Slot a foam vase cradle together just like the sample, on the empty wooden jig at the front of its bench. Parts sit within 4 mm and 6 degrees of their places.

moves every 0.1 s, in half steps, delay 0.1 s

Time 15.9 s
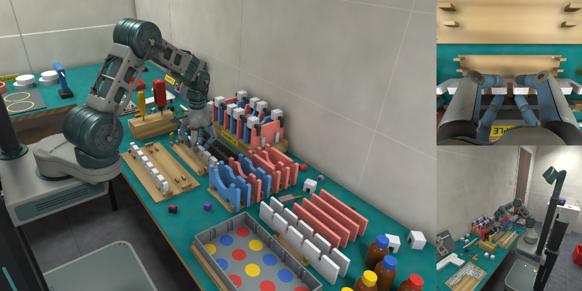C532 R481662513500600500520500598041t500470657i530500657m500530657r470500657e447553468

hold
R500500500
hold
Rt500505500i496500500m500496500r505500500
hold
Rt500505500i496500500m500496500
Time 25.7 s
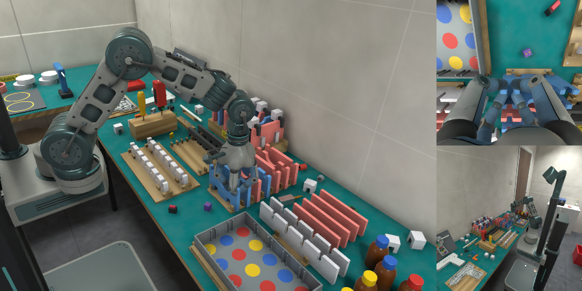C532 R513652438500600500520500598017t500483656i517500657m500519656r482500657e451551427

R491442505500506500500
R476438515500520500500
R458450524500532500500
R445470530500536500500
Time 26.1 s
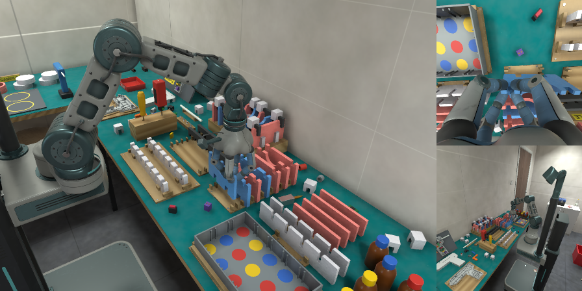C532 R510640440501600500529500596015t500484656i517500656m500518656r483500656e446547427

R437486534498536501500
R434496536500538503500
R433498538501538502500
R433498538501536502500
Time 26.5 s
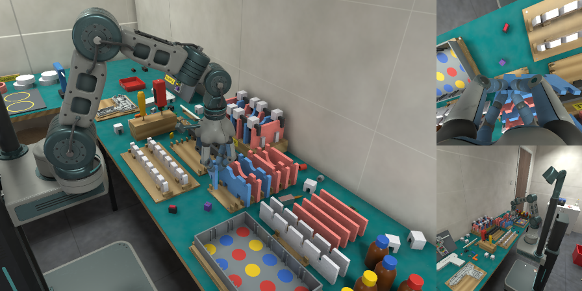C532 R494638449501600500557500582015t500484656i517500656m500518656r483500656e433540428

R433498538501536502500
R433500538501538502500
R433500538500538500500
R434498536501538502500
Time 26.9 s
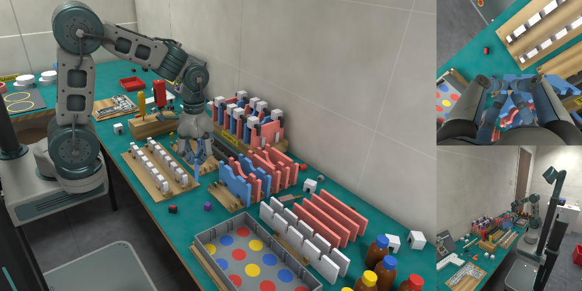C532 R480637457501600500577499563015t500484656i517500656m500518656r483500656e423537428

R434498536501536502500
R434498536500536503500
R433498538500538503500
R433500538501538502500
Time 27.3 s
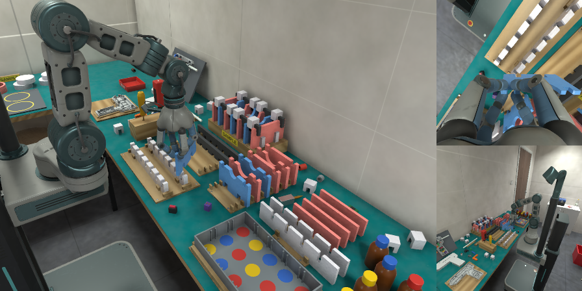C532 R467637463500600500590500543015t500484656i517500656m500518656r483500656e418536426

R434500536500538500500
R434498536501538502500
R433498538501536502500
R433498538501536502500e492500494
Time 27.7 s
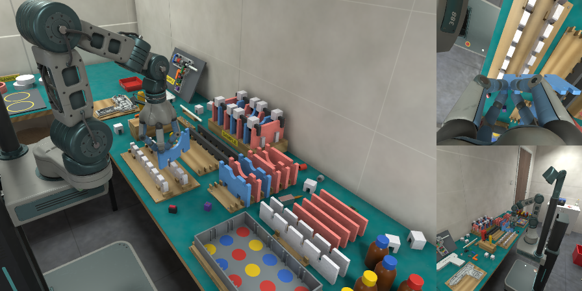C532 R453637471501600500599499517015t500484656i517500656m500518656r483500656e413536423

R433498538501538502500
R431498536501538502500
R443502534501534502500
R455508527501526502500
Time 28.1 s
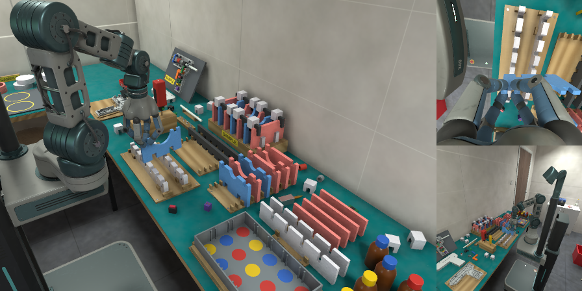C532 R438637479501600500599499490015t500484656i517500656m500518656r483500656e413536422

R470510514501516502500
R488508507
R498504501
hold
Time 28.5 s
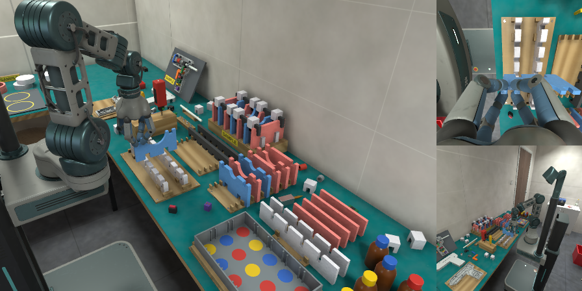C532 R433638482500600500598500480015t500484656i517500656m500518656r483500656e414536423

hold
hold
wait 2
R499520498
R496538498498500501500
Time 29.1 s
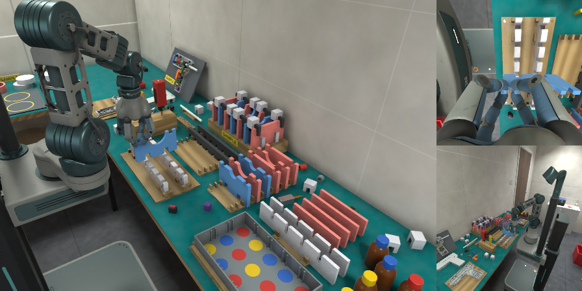C532 R433638482500600500598500480015t500484656i517500656m500518656r483500656e414536423

R497542500
R500536500
R499530498
R499524498
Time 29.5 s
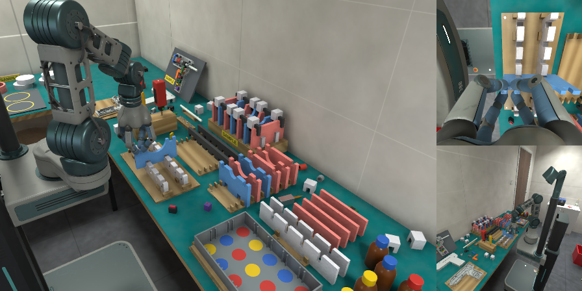C532 R433647482499600499598501480015t500484656i517500656m500518656r483500656e416536429

R500524500t500503499i495499498m499494497r508499496e498504517
R500522500e497506518
R500514500
hold
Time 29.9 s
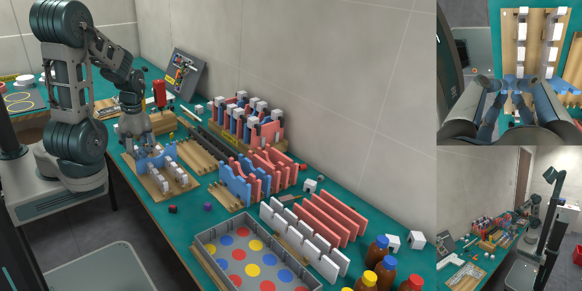C532 R433652482499600499598501480015t500483656i517500656m500518656r483500656e416537433

Ri494499498m499495498r508499497
hold
Rt500503499i496499498m499496498r506499497
Rt500501500i499500499m500499499r502500499
Rt500499500i501500500m500501500r499500500
Rt500497500i503500500m500503500r497500500
Rt500495500i505500500m500505500r495500500
Rt500489500i510500500m500510501r490500500
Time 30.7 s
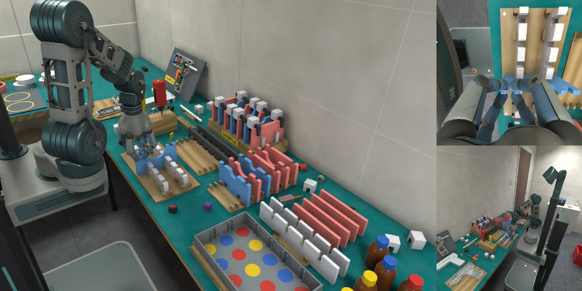C532 R433652482499600500598501480018t500482657i518500656m500519656r481500657e416537433

Rt500489500i511500500m500511501r489500500
Rt500494501i507500501m500505502r494500501
R500496500i502500501m500501501
R500478500499502498500i500500501
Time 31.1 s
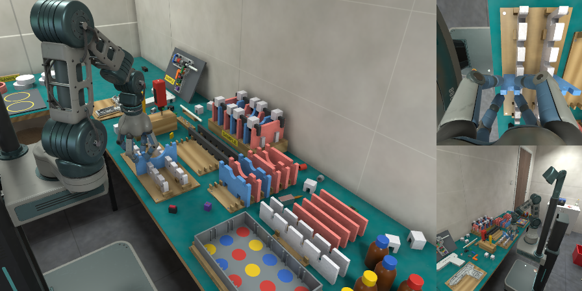C532 R433652482499600500598501480039t500471657i528500657m500529657r471500657e416537433

R502460499499504498500t500501500r501500500
R516456497500514500500
R532462494500528500500
R548474492500536500500
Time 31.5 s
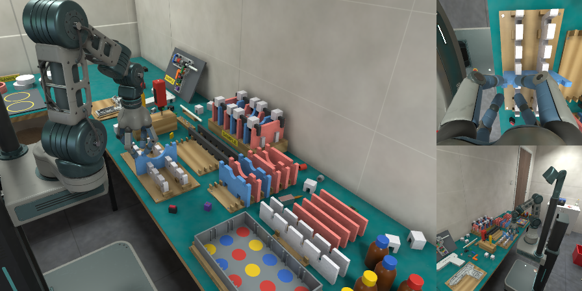C532 R434646482500600500597500475037t500472658i528500658m500528657r472500657e414536428

R556486490500536500500
R561496489500536500500
R562500487500536500500
R561500489499536498500
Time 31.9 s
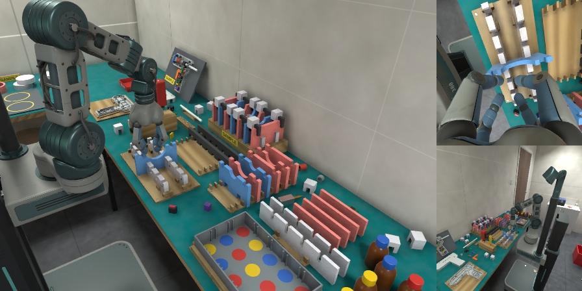C532 R445642479499600500587500451037t500472658i528500658m500528657r472500657e415536428

R561500489499538498500
R561500489500538497500
R561500489502536499500
R561500489500536500500
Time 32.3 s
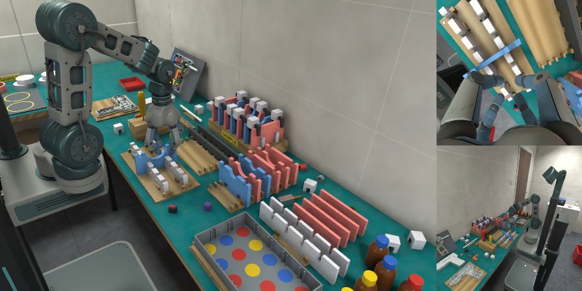C532 R459642477500600500570500429037t500472658i528500658m500528657r472500657e420537431

R561500489500536500500
R561500489499536498500
R559500487500536497500
R561500489500538497500
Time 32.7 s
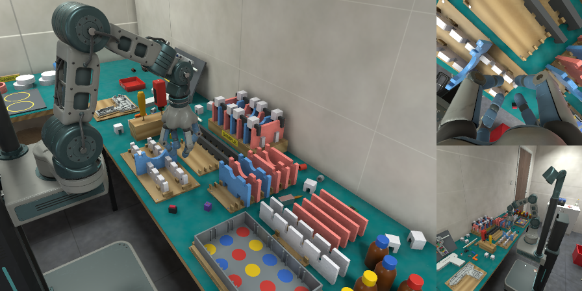C532 R472642474499600500549500413037t500472658i528500658m500528657r472500657e426539434

R561500489500538500500
R561500489500536500500
R561500489499536498500
R558500488499536498500e532516507
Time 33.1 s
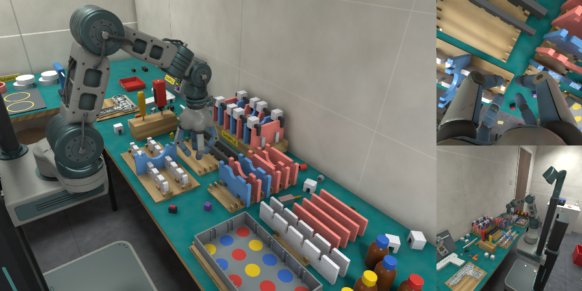C532 R485642472499600500523500403037t500472658i528500658m500528657r472500657e433541436

R559500490500536497500e534520506
R561500489502536499500
R558500488500536500500
R548508492499528498500
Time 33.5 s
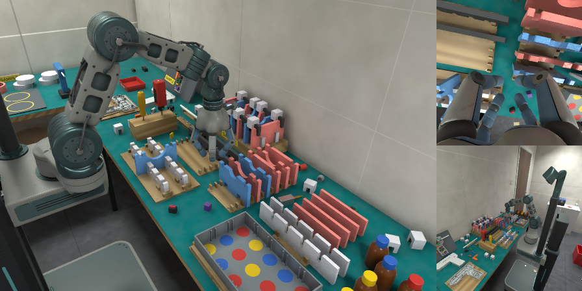C532 R499642469499600500492500400037t500472658i528500658m500528657r472500657e443546439

R532512494500518497500
R516512497502510499500
R506508498500504500500
hold
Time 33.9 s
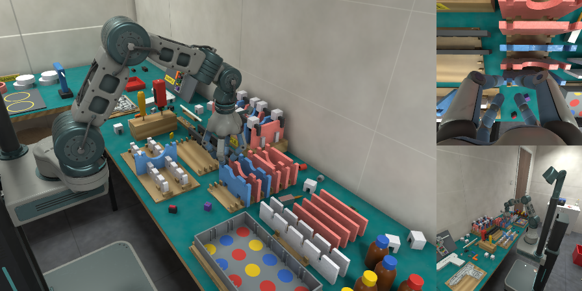C532 R505644468500600500480500402037t500472658i528500658m500528657r472500657e447547439

hold
hold
R498516501
R500532503
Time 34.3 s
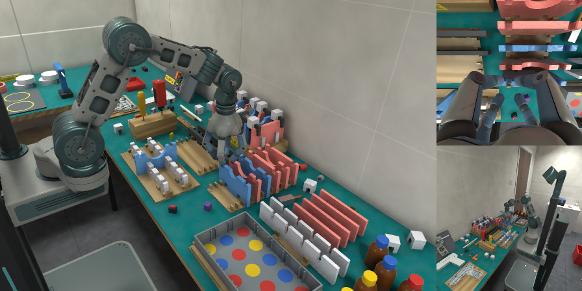C532 R505645468500600500480500402037t500472658i528500658m500528657r472500657e447548440

R500538503
R500532500
R500518500
R500508500
